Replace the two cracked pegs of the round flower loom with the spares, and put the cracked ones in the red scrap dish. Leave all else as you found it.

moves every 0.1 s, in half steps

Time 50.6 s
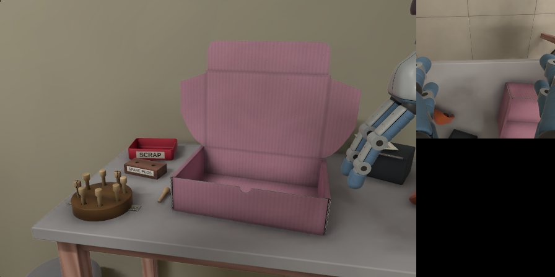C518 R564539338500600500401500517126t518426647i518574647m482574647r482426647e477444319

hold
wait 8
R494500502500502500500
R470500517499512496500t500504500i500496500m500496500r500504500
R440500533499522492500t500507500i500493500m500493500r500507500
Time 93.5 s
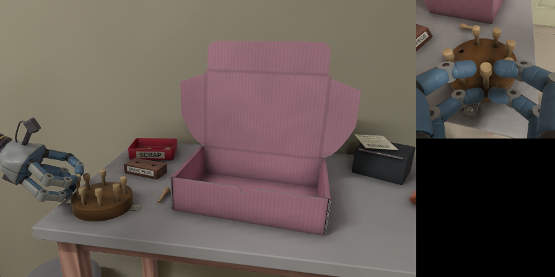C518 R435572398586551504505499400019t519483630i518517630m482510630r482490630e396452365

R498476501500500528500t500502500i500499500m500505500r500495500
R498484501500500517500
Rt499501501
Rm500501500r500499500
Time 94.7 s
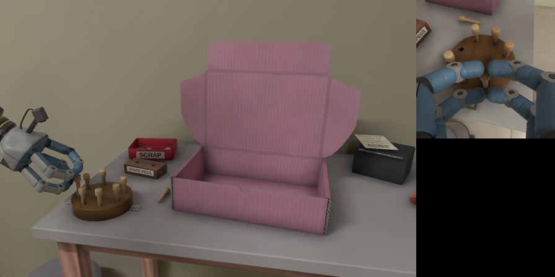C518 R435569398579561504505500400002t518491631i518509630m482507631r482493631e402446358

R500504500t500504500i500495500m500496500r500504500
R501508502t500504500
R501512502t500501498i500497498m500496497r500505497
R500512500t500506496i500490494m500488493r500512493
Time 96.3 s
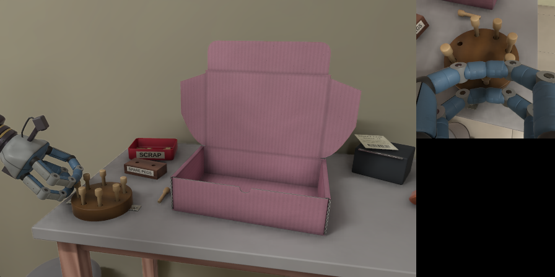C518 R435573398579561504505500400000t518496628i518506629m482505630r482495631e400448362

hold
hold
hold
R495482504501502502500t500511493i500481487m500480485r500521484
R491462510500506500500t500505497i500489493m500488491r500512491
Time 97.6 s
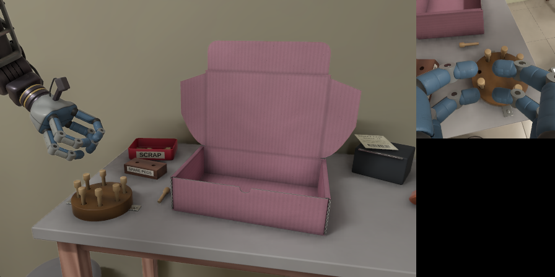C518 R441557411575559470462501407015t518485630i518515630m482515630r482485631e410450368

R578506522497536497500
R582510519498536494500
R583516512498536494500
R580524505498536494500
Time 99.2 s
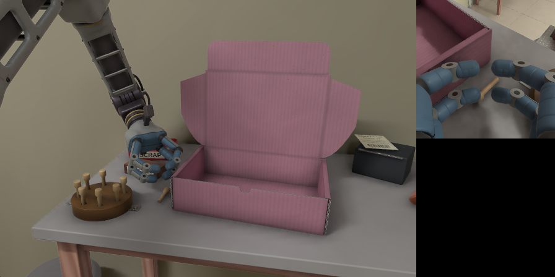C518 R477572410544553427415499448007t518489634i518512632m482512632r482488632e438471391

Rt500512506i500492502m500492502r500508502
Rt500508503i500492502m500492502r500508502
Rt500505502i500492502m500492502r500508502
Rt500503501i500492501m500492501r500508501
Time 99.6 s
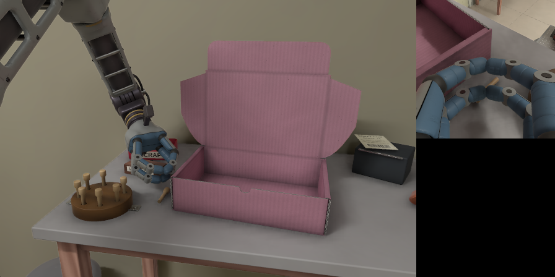C518 R477572410544553427415499448000t518496641i518507636m482506636r482494636e438471391

Rt500502500i500491501m500492501r500508501
Ri500493502m500494502r500506502
Rt500503499i500495502m500495502r500505502
Rt500504499i500497503m500497503r500503503
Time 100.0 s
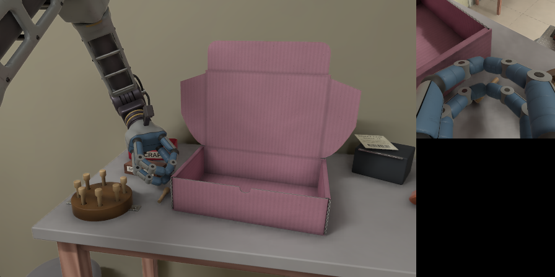C518 R477572410544553427415499448000t518493644i518505641m482506642r482494642e438471391

Rt500503500i500499503m500499503r500501503
Rt500500502i500500503m500500503r500500503
R501502497t500499502i500502504m500501503r500499503
R504510492502502499500i500502503r500499502
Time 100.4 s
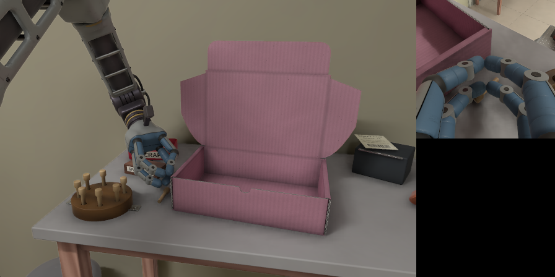C518 R477573410544553427415499448000t518492646i518507645m482508646r482492646e438471391

R506520487
R505522490
R502520495
R500514500
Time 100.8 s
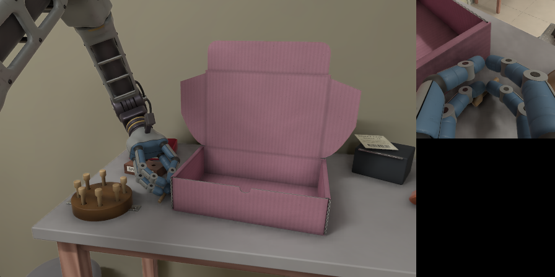C518 R477576408543553427414500449000t518492646i518508646m482508646r482492647e439472391

R500510500
Rm500501501
hold
Rm500502502
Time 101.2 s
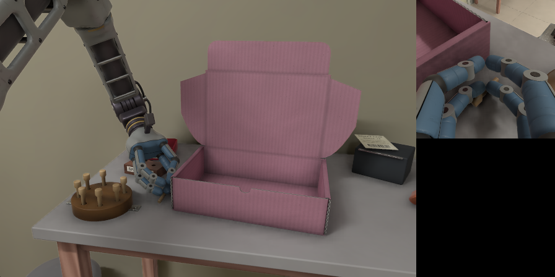C518 R477576408543553427414499449000t518492646i518508646m482508646r482492647e439473391

hold
Rm500502503
hold
R500506500
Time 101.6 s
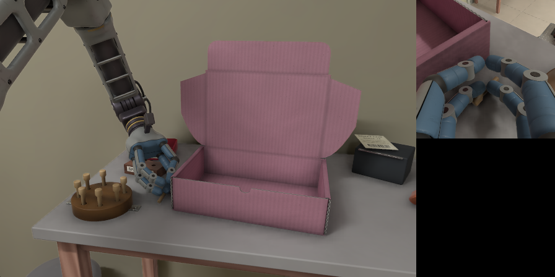C518 R477576408543553427414499449000t518492646i518508646m482508647r482492647e439473391

R497504503
R486502514m500500499
R474502529m500498498
R468504540
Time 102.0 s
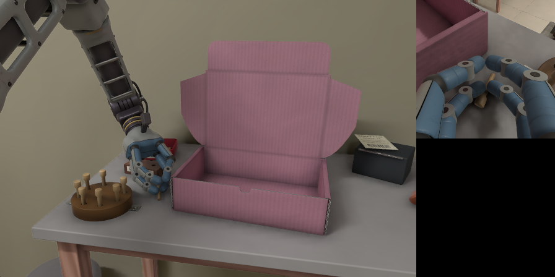C518 R474577412543553427414500449000t518492646i518508646m482509647r482492647e438474393

R469500539
R479500529
R488500515
R496498506
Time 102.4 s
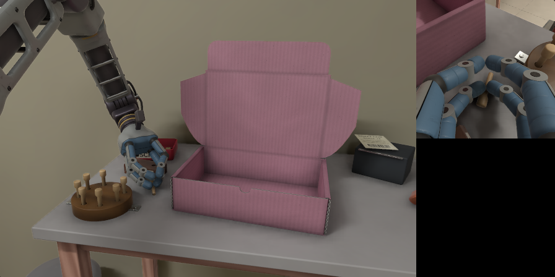C518 R470577417543553427414500449000t518492646i518508646m482508647r482492647e435477395

R499494503
R500482500
R500472500
R500476500
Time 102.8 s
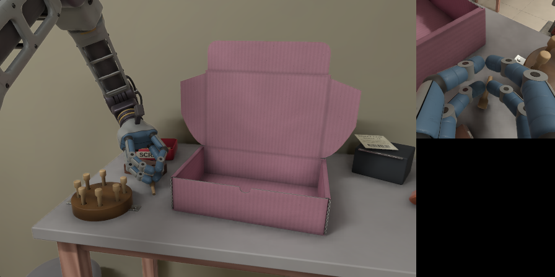C518 R470573417543553427414500449000t518492646i518508646m482508647r482492647e435476394

hold
hold
hold
R500494500505508492500t500475499i500530497m500530497r500470497
R500488500510518481500t500471492i500529491m500529491r500471491
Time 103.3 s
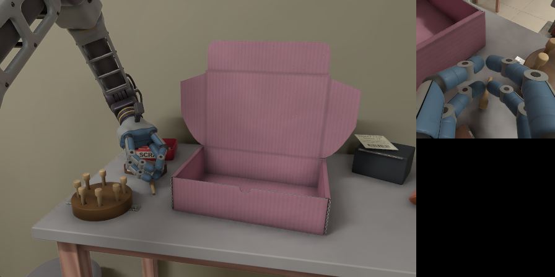C518 R470572417543553427413502450008t518488647i518512646m482512647r482488647e435475394

R498484501513526476500t500479486i500522486m500521486r500479486
R498486501513528476500t500495485i500505486m500505486r500495486
R500486500514528476500t501505491i500496492m500496491r500504492
R500486500514526474500i500492496m500493496r500508496
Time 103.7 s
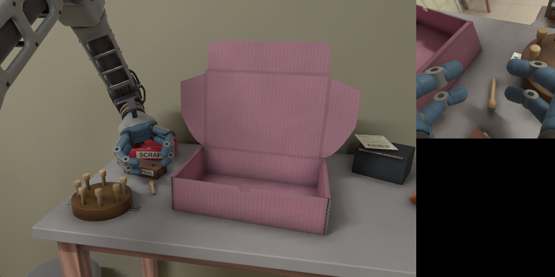C518 R470569417538553425408522468045t518469632i518530632m482530632r482470632e436474393

R498484501512526474500t500503499i500490499m500491499r500510499
R498484501513528476500t500504500i500493500r500506500
R499484498514528476500t500505500i500495500m500495500r500505500
R499486498514528474500t500506500i500496500m500495500r500505500
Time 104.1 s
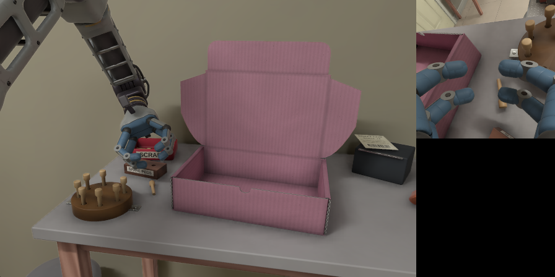C518 R469566417533554423409540489031t519474631i518521631m482522631r482478631e437473392

R498486501512526474500t500505500
R498484501512526474500t500504500
R496482499514526474500t500504500r500501500
R497484499514528476500t500500499i500497499m500497499r500503499
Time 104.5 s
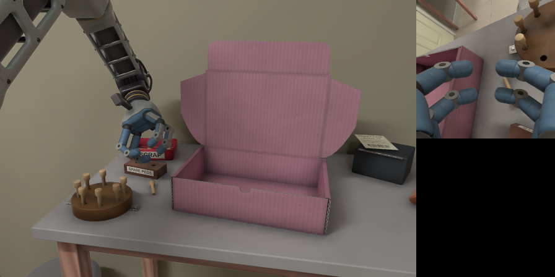C518 R468563417529555422419557510023t519480631i518519631m482518631r482482631e438472391

R498484501514528476500t500504497i500490496m500491496r500509496
R496484501514526476500t500501500i500499500m500500499r500499500
R495486504514526476500i500502501m500502501r500497501
R498490507514526476500r500495502
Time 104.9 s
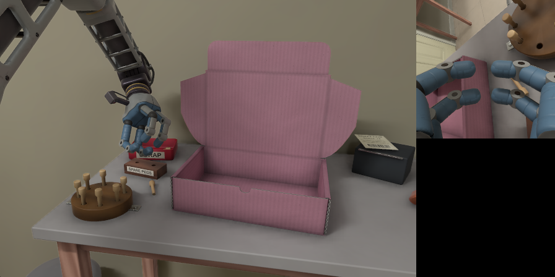C518 R467559417524558422434568531017t519482630i518515630m482515629r482484630e439470389

R501496508514528476500
R501502508514528476500
R504508505512528474500
R505510502510528475500
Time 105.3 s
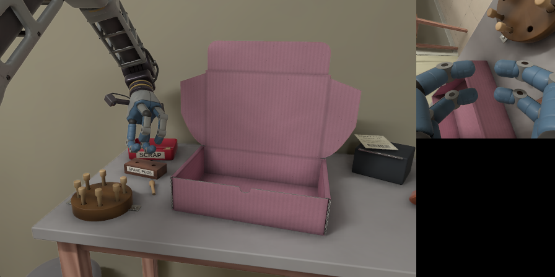C518 R468560419520562424455575549020t519482631i518518630m482517631r482482630e440470389

R504510501511528477500
R504510501513528476500
R504510501512528474500
R506510498512528474500
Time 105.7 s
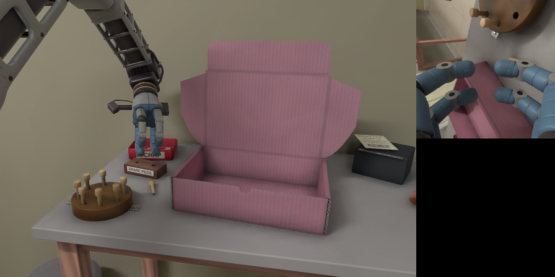C518 R469562419516564425480576561020t519482631i518518630m482517631r482482630e442470389

R504510499513528476500
R504510499513530476500
R504510499512528474500
R504510499510528475500
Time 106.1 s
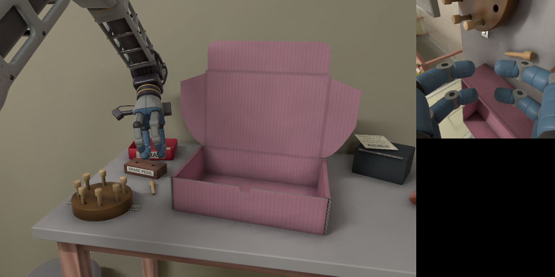C518 R469564419513568428507572569020t519482631i518518630m482517631r482482630e443469388

R503510497511528477500
R503512497513528476500
R503510497512528474500
R502510499512528474500
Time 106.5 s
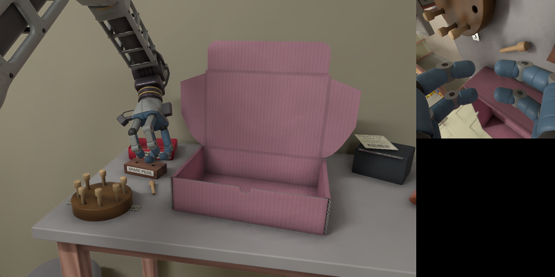C518 R470566418511571431533563570020t519482631i518518630m482517631r482482630e444468387

R501510497512528474500
R501512496512528474500
R501512497510528475500
R499512498510528475500
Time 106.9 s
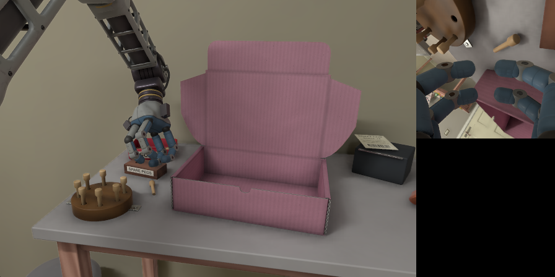C518 R470569418511574434557550565020t519482631i518518630m482517631r482482630e445466385

R499512498512528474500
R499512498513528476500
R499512498513528476500
R499514498512528474500
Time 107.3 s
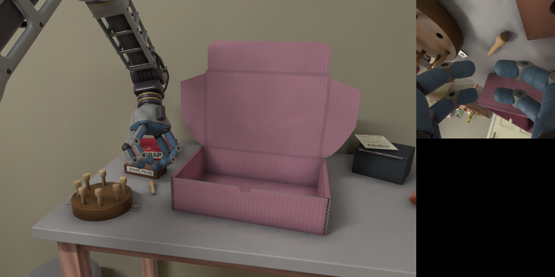C518 R470572418511578438577533555020t519482631i518518630m482517631r482482630e444465384

R499514498512528474500
R499514498511528477500
R499514498511530477500
R497514499513530476500
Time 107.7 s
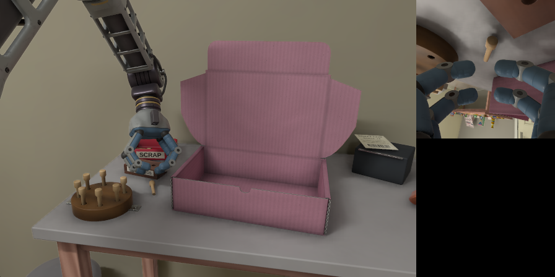C518 R470575417513580441591514539020t519482631i518518630m482517631r482482630e444464383

R497516499511526479500
R497518499509520484500
R500514500505512492500
hold
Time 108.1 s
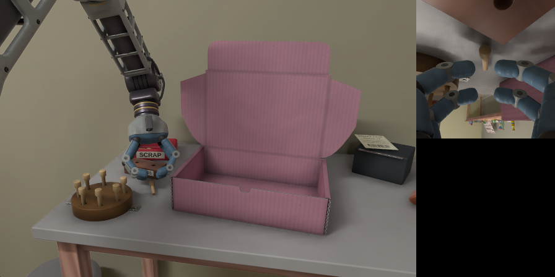C518 R470578417514582444597500525020t519482631i518518630m482517631r482482630e444464383

hold
R500500500500500500500
hold
R500510500
R500518500
R500522500499500498500
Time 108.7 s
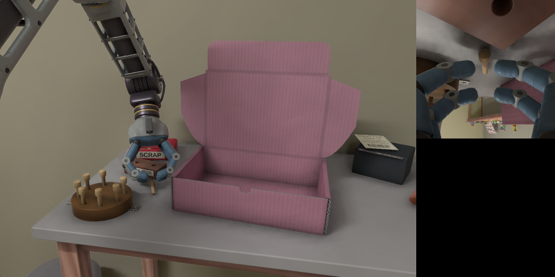C518 R470580417514582444597500525020t519482631i518518630m482517631r482482630e444465384

R500518500
R498512501
R500506500
R500504500
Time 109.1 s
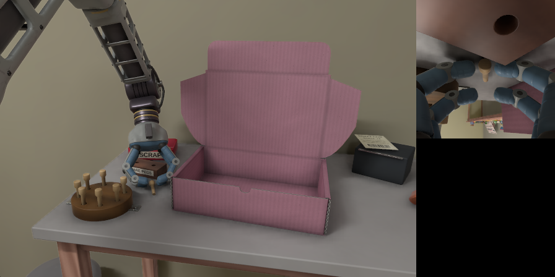C518 R470582417515582444597499525020t519482631i518518630m482517631r482482630e444466385

hold
hold
Rt500504500i500497500m500496500r500503500
Rt500506500i500495500m500495500r500505500
Rm500495500
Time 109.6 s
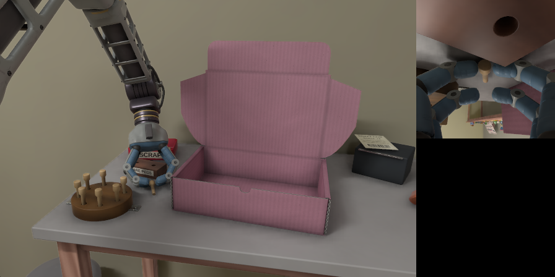C518 R470583417515582444597500525013t519486630i518515630m482514631r482485631e444466385

Rt500504500i500495500m500495500r500505500
Rt500498500i500500501m500495500r500505500
Rm500495500r500505500
Ri500501500m500495500r500505500
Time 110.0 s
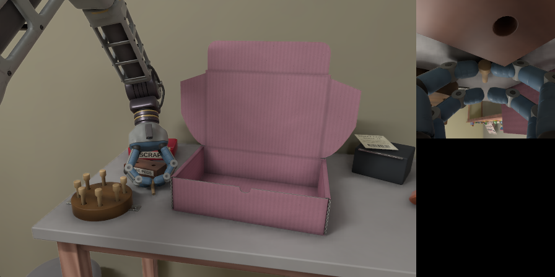C518 R470583417515582444597499525013t519485630i518514631m482509631r482491631e444466385

Rm500495500r500505500
Rt500501500i500499499m500499499r500501499
Rt500506498i500492497m500493496r500506496
Rt500508496i500488494m500490493r500510493
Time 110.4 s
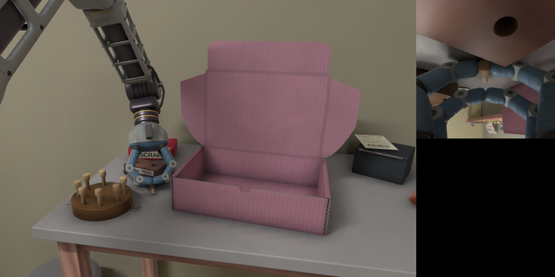C518 R470583417515582444597500525009t519487630i518512630m482506630r482493630e444466385

Rt500507497i500489495
R500498500t500507497r500509495
R500494500
R500488500i500490495
